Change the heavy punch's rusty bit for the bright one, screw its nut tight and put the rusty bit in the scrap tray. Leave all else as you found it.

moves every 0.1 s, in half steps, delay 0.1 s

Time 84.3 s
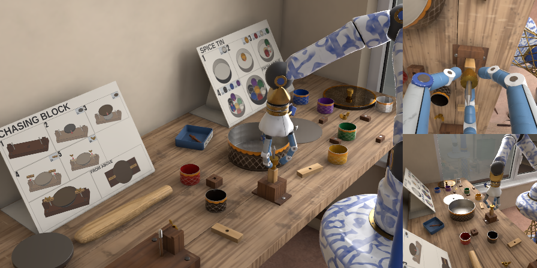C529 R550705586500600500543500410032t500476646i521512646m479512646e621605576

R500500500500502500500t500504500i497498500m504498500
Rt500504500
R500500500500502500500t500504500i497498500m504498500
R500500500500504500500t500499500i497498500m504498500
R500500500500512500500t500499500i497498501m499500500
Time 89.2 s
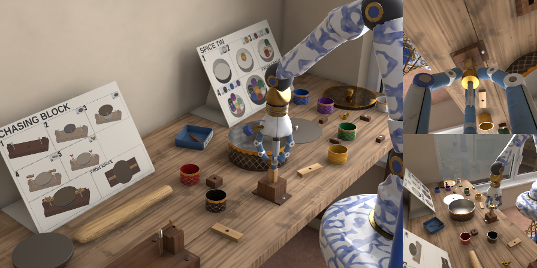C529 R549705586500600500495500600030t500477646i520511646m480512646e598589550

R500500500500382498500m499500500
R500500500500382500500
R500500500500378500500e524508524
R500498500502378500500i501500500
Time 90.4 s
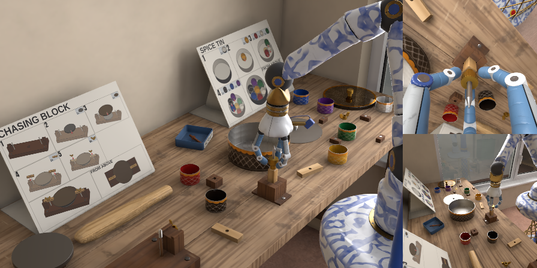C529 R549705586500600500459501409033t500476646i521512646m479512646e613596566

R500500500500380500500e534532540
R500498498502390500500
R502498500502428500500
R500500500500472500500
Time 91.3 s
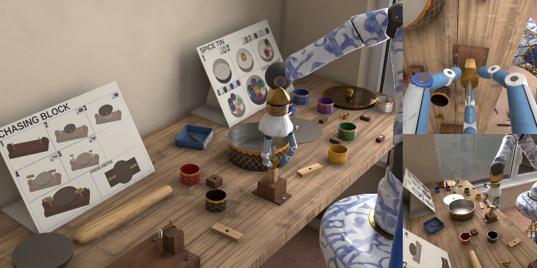C529 R549705586500600500543500410032t500476646i521512646m480512646e619603574

Rt500504500i497498500m504498500
R500498500500502500500t500504500i497498500m504498500
R500500500500510500500t500499500i497498501m499500500
R500500500500550500500t500501499i500500501m501499499
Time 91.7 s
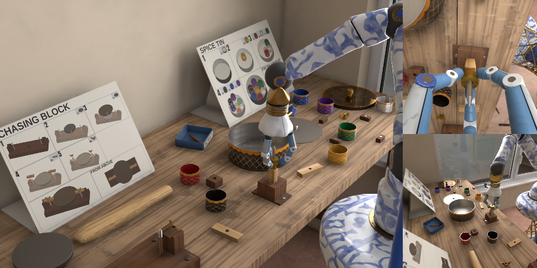C529 R549705586500600500540500409025t500480647i518510646m483511647e619602574

R500500498500594500500t500506497i494497497m507495496
R500500498498616500500t500511496i489494494m513492494
R500500500498620502500t500513495i484491491m516490492e473474467
R502498502500618502500i485492492
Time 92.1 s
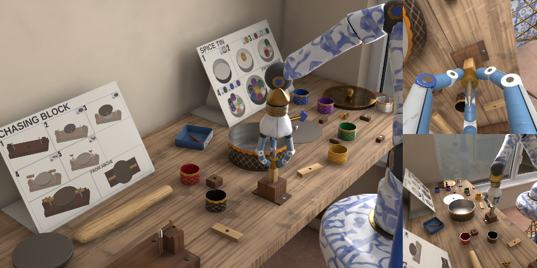C529 R549705586500600500474500403021t500481646i517509646m485510646e614597567

R502498500500620500500
R500500500498620500500
R500500500498620500500i485493492m514490492
R500500500500620500500e478488476
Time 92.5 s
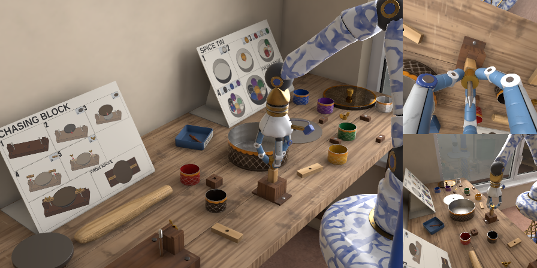C529 R549705586500600500409500459021t500482646i517509646m485510646e607592560

R500500498500620502500
R502500500500620502500
R500500500498620500500
R500500500498618500500
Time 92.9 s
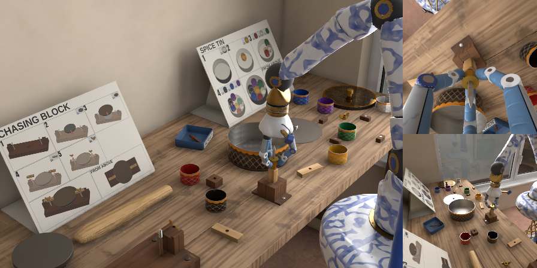C529 R550705586500600500411500545021t500482646i517509646m485510646e603590555

R500500500500618502500
R500500500500620502500
R500500500500622502500
R500500500500622500500
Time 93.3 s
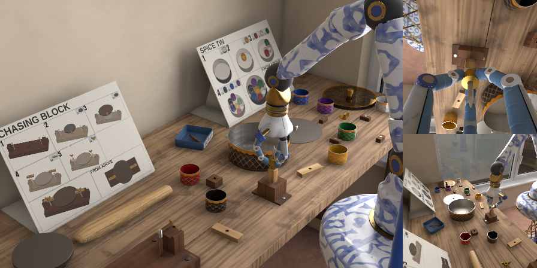C529 R549705586500600500467500594021t500482646i517509646m485510646e599589551

R500500500500618500500e488498488
R500500500500620502500
R502500500500618502500
R500502500500618500500
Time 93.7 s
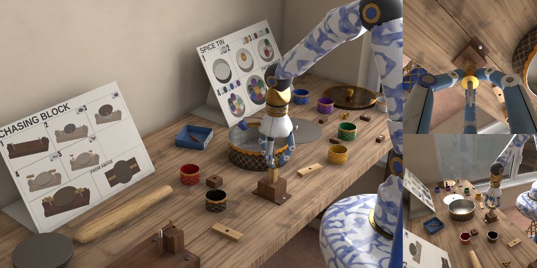C529 R549705586500600500553500585021t500482646i517509646m485510646e596589548

R500502500500622500500
R502500500500620500500
R502502500500620502500
R502502500500622500500
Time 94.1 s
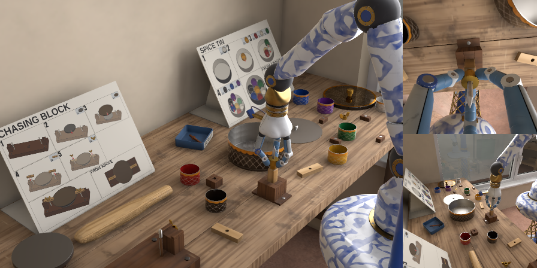C529 R549705586500600500599500514021t500481646i517509646m485510646e593588545

R500502500500612500500
R500502500500572500500
hold
Rt500512494i486493493
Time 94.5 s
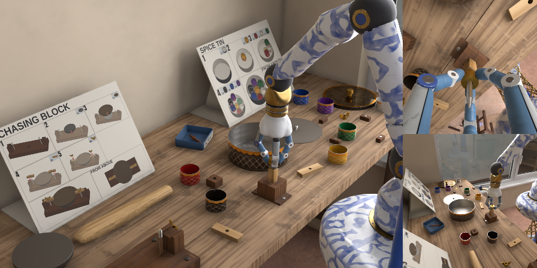C529 R549705586500600500581500441021t500481646i516509646m485509646e590588542

hold
Rt500509496i490495495m511493494
Rt500503499i496498499m504497499
R502500500500490500500t500499500i501500500m499500500e507500507
R502500500500448498500t500499500i501501500m499501500
R502502500500404498500t500498500i501501500m499501500
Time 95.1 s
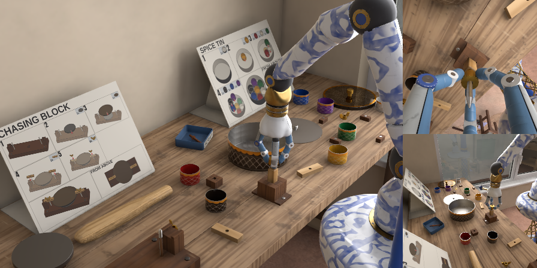C529 R549705586500600500585500447024t500480646i518510646m484510646e591588543

R500502500500384498500t500498500i502501500m499501500
R500500500500380500500t500498500i503501500m498502500
R500498500500380500500i502500500
R500498500500380500500
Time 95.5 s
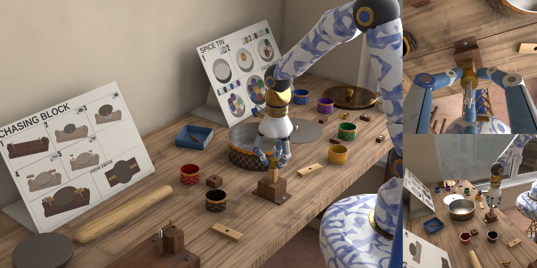C529 R550706586500600500596500528029t500477646i520511646m482511646e594588546

R500500500500378500500t500499500i500501500m498500500
R500500500500378500500t500499500i501501500m498500500
R500500500500380498500t500499500e521504520
R500500500500380498500
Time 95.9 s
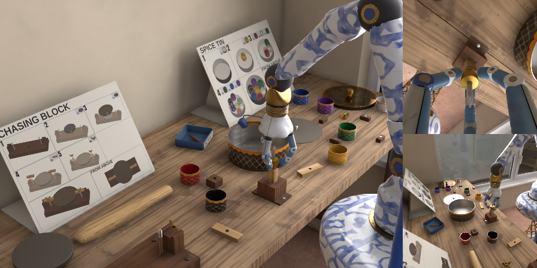C529 R550705586500600500538500592031t500476646i521512646m480512646e597589549

R500500502500380500500
R500498500500380500500
R500498500500382500500
R500500500500382500500
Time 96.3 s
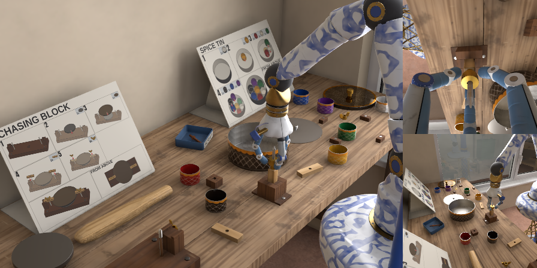C529 R550705586500600500462500593032t500476647i521512646m479512647e600590552

R500500500500380498500
R500500500502380498500e522508526
R498500500500378500500
R500500500500382500500
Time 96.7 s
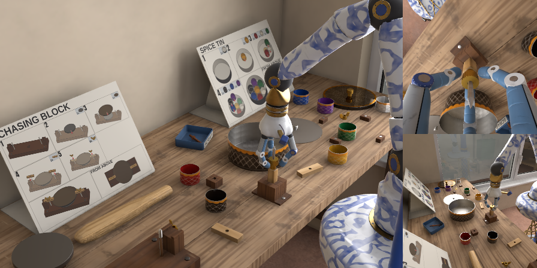C529 R549705586500600501402500519032t500476647i521512646m479512647e606591558

R500500500500380500500
R500498500502380498500
R500500500502382498500
R500500498500380500500e533524534
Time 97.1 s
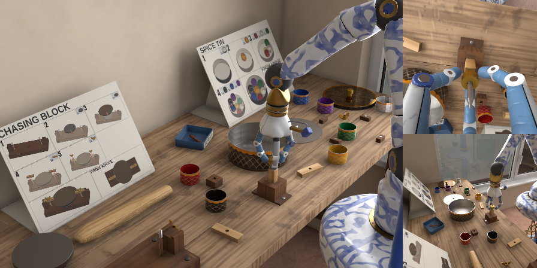C529 R549705586500600500417500444032t500476647i521512646m479512647e609593562

R500500500500380500500
R502498500502380500500
R500500500502380498500
R500500500500390498500e528534539
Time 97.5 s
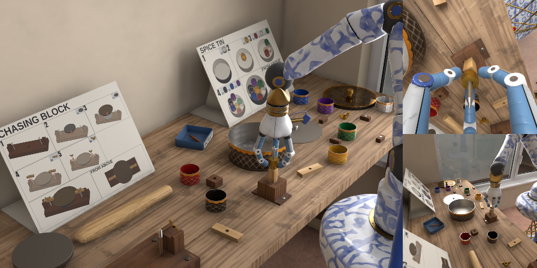C529 R549705586500600500491500400032t500476647i521512646m479512647e616599569

R500500500500430500500
hold
R500500498500496500500
R500500500
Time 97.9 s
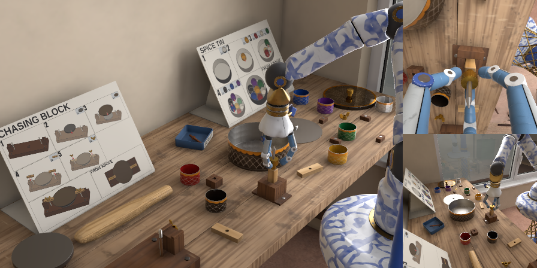C529 R550705586500600500543500410032t500476647i521512646m479512647e620603575

hold
Rt500503500i498499500m502499500
R500500500500502500500t500505500i496498500m504498500
hold
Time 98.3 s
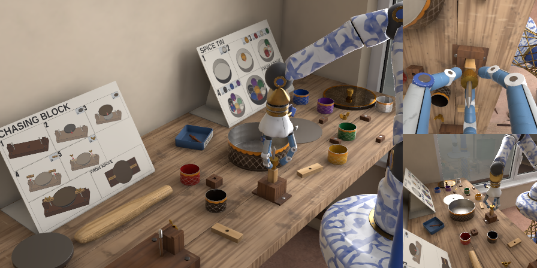C529 R550705586500600500542500409029t500478647i520511646m481511647e619603575

R500500500500502500500t500505500i496498500m504497500
R500498500500502500500t500499500i496498500m504497500
R500498500500504500500t500499500i496498500m500499500
R500500500500512500500t500506498i495497498m506496497
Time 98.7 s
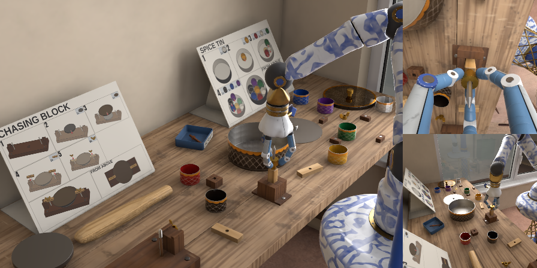C529 R550705586500600500541500409024t500479647i517509647m483510647e619603574

R500500500500550500500t500512495i490494494m512494493
R500500500500592500500i490495494
R500500498500614500500i489494494m512492494
R500500498500620502500t500511495i487493493m513491493
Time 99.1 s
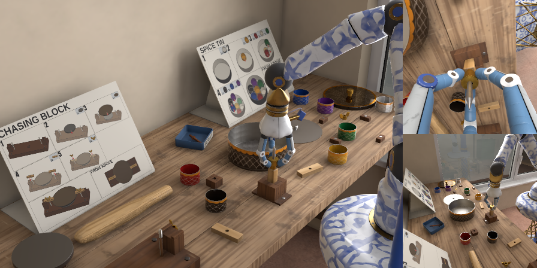C529 R549705586501600500485500401021t500481646i516509646m484510646e615598569

R500500500500620502500t500512494i485493492m514490492
R500500500498620500500t500513494i485492492m515490492e474480471
R500500500498620500500
R500500500498620502500
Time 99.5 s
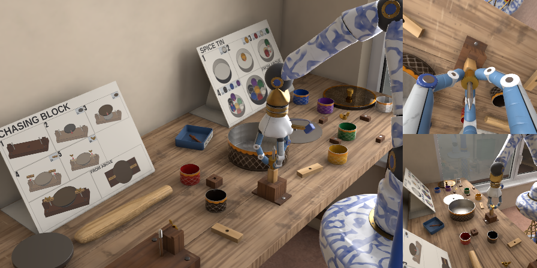C529 R549706586500600500420501440021t500482646i516509646m484510646e610594563

R500500500500622502500
R500500500500620500500
R500500500498620500500
R500500500498618502500e483492483
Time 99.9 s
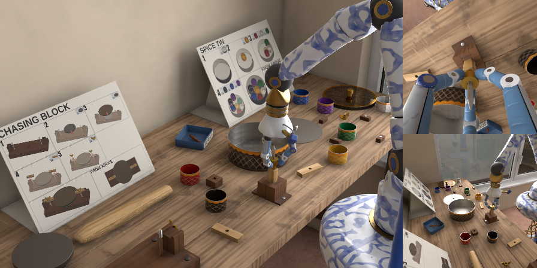C529 R549706586501600500403500525021t500482646i516509646m484510646e605591557

R502500500500618502500
R502500500500620500500m515489492
R500500500500620500500
R500500500500620502500
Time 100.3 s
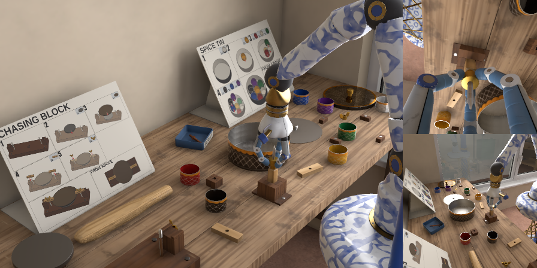C529 R549706586501600500467500594021t500482646i516509646m484510646e599589551

R502500500500620502500
R502500500500620500500e488498488
R500502500500618500500i484493491m514489491
R500502500500620502500
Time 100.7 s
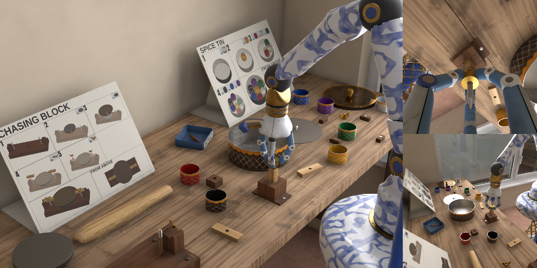C529 R549706586501600500553499585021t500482646i516508646m484510646e596589548

R500500500500620502500
R502500500500620502500
R502502500500618500500
R502502500500620500500
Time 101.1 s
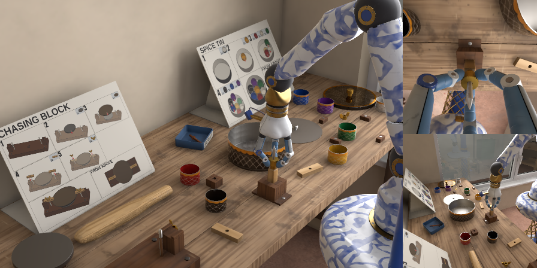C529 R549706586500600500599500514021t500482646i516509646m484509646e593588545

R500502500500622500500
R500500500500612500500
R502500500500572500500i486492493
hold
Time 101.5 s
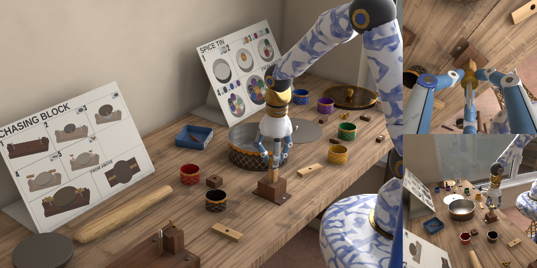C529 R549706586500600500582500443021t500482646i515509645m483509646e590588542

R500502500500504500500
R500502500
Rt500510496i489494494m512492494
Rt500503499i496498499m504497499
R500500500500490500500t500499500i501500500m499500500
R500502500500448500500t500499500i501501500m499501500e512500510
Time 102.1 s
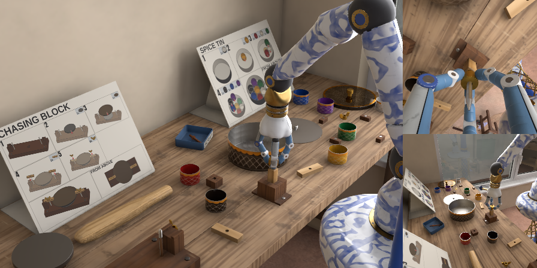C529 R549706586500600500581500442022t500481647i516509646m483509646e590588542

R500502500500404498500t500498500i502501500m499501500
R502500500500384498500t500498500i502501500m498502500
R500500500500380500500t500497500i503501500
R500500500500378500500t500498499
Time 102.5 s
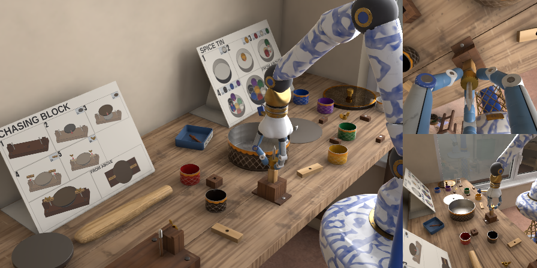C529 R549706586501600500600499506027t500478647i518510646m481510646e593589545

R500500500500380500500
R500498500500380500500t500499500i501501500m499501500
R500498500500378500500i501501500
R500500500502378498500e519502519
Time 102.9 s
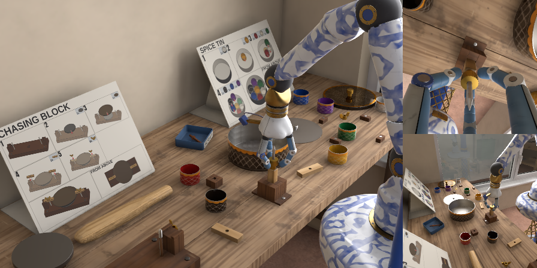C529 R549706586500600500567500574031t500476646i520511646m480511646e595589547

R500500500502380498500
R500500500500380500500
R500500500498380500500
R500500500500382498500
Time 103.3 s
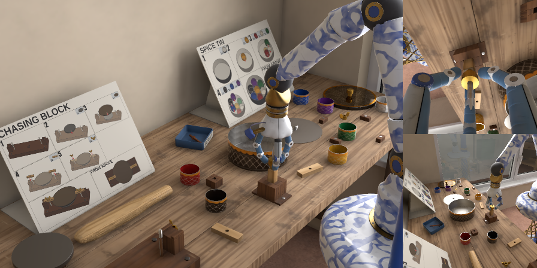C529 R549706586500600500473500596032t500476646i521512646m479512647e600590552

R500500500500380498500
R500500500500380500500
R500500500500380500500
R500500498500380500500e526512527
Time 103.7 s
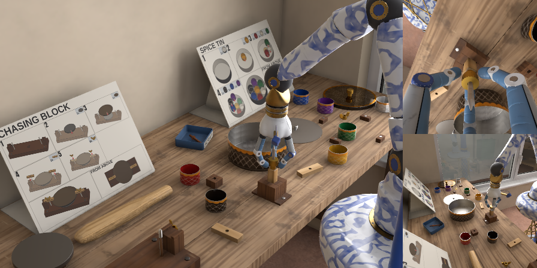C529 R549706586500600500413500550032t500476646i521512646m479512647e603590555

R500498500502380498500
R500498500502380500500
R500500500500382500500
R500502500500380498500e530522536
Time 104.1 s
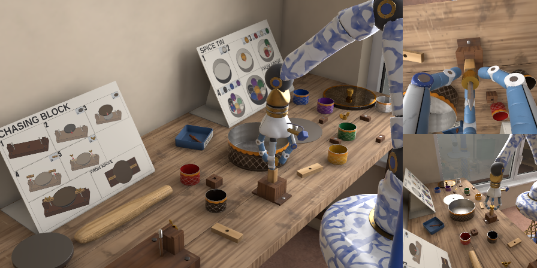C529 R549706586500600500411500454032t500476646i521512646m479512647e609594562

R500500500502380498500
R500500500502380500500
R500500500500380500500
R500500500500382498500
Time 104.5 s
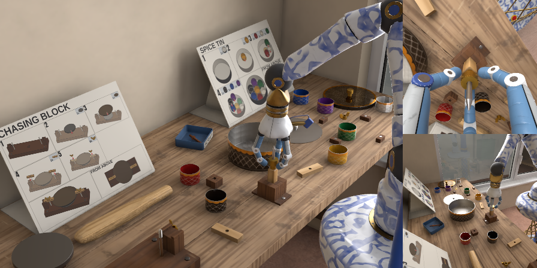C529 R549706586500600500469500405032t500476646i521512646m479512647e614597568

R500500500502390500500e528532537
R500500500502428500500
R502500500500474500500
hold
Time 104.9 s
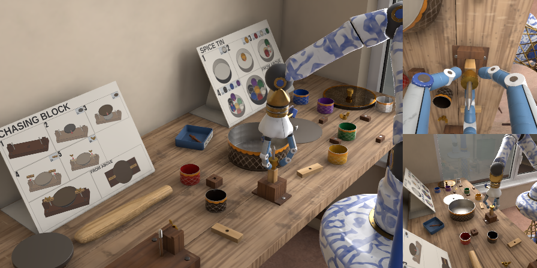C529 R550706587500600500541500409032t500476646i521512646m479512647e619603575

hold
R500500500500502500500t500503500i499499500m502499500
Rt500505500i497498500m504498500
R500498500500504500500
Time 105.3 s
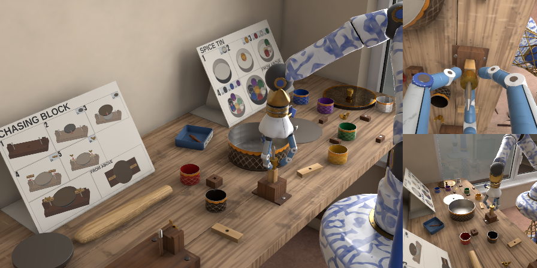C529 R550706586500600500542500409030t500477646i520512646m480512647e619603575

R500498500t500505500i497498500m504498500
Rt500499500i497498500m504498500
R500500500500510500500t500501500i499499501m501499500
R500500500500550500500t500506497i494497497m507496496
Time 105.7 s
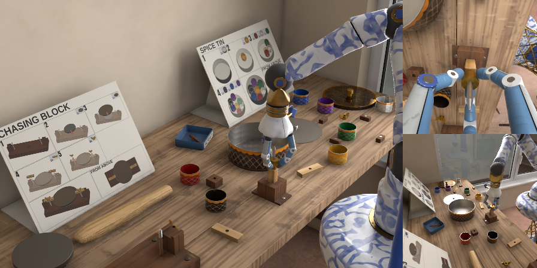C529 R549706586500600500541500409024t500480647i518510646m483510647e619603575

R500500500500592500500t500513495i488494494m513492493
R500500500500612500500t500516493i483491490m517489490
R500500500498618502500
R500500498498618502500t500513493
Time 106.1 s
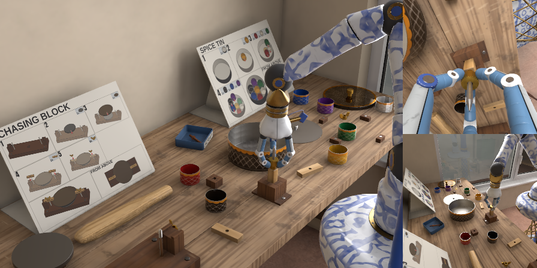C529 R549706586501600500475501403021t500482646i516509646m484510646e613597568

R500498498500616500500e475480469
R500498500500616500500
R500500500498616502500
R500500500498616502500
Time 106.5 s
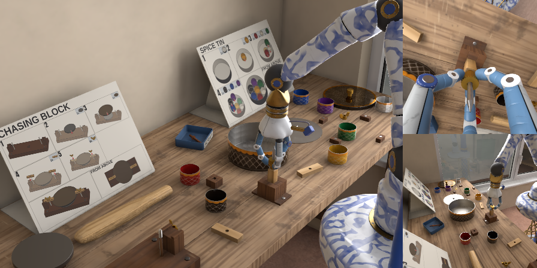C529 R549706586500600501410500457021t500482646i516509646m484510646e608593561

R500498500500616500500
R500498500500618500500
R500500500498610502500
R502498500498592502500
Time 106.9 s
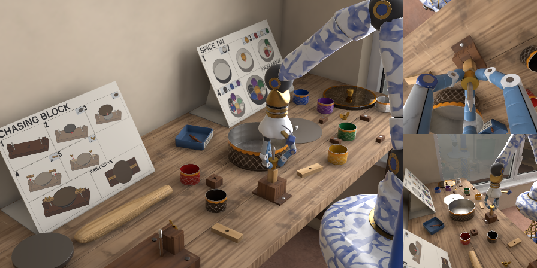C529 R549706586500600501408500540021t500482646i516509646m484510646e603591555

R500498500500570500500
R500498500500558500500
R500498500500556500500
R500500500500556500500e497498495
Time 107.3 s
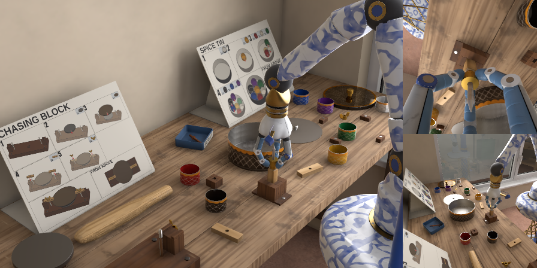C529 R549706586500600500441500580021t500482646i516509646m484510646e600590553

R500498500500556500500t500511495i486492492m514490491
R502498500500556502500t500510496i488493494m513491493
R500500500500556502500t500509497i490494495m511492494
R502500500500556500500
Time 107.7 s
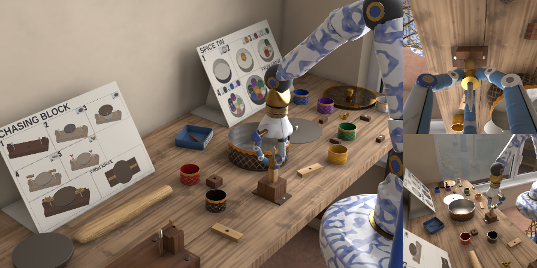C529 R549706586500600500479500598021t500481646i516509646m484510646e599589551

R500498500500556500500m510492494
R500498500500556500500t500510496i489495495
R500500500500556500500
R500500500500556500500
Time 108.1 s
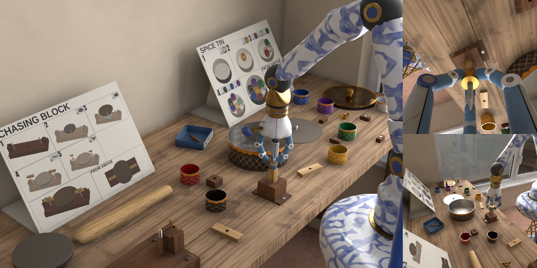C529 R549706586500600500520500598022t500481647i517509646m484510646e597589549

R502498500500556502500
R502500500500556502500
R500500500500554500500t500511495i486496494m510489494
R500498500500540500500t500510495i486498494m508489495
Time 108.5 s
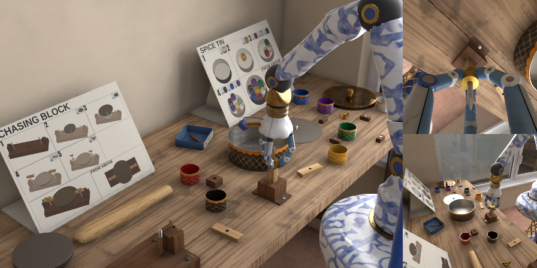C529 R549706586500600500558500582022t500481647i518507646m485511646e595589548

R500498500500526500500t500511495i484497493m509487494
R500500500500520500500t500512494i482497492m511486492
R500500500500494500500t500513494i481496491m512486492
Ri481497491
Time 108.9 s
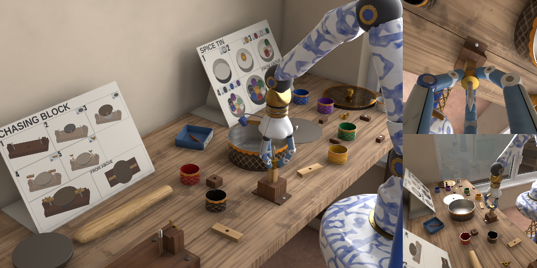C529 R549706586500600500572500570021t500482646i518507646m485511646e595589547

Rm512486492
hold
hold
R502498500500500500500t500508497i489497496m508492496
R502498500500490500500t500501499i498500499m501499499
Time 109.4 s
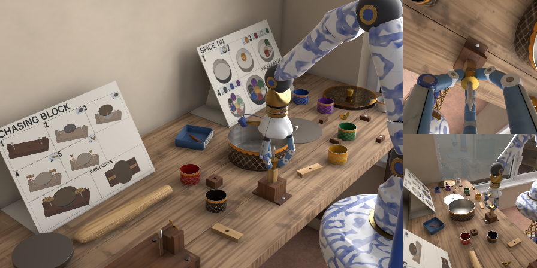C529 R549706586500600500567500574021t500482646i517508646m484510646e595589547

R500498500500450500500t500499500i501500500m499500500
R500500500500408500500t500499500i501501500m499501500
R500500500502388500500t500499500i501501500m499501500
R500498500502384500500t500498500i502501500m498501500
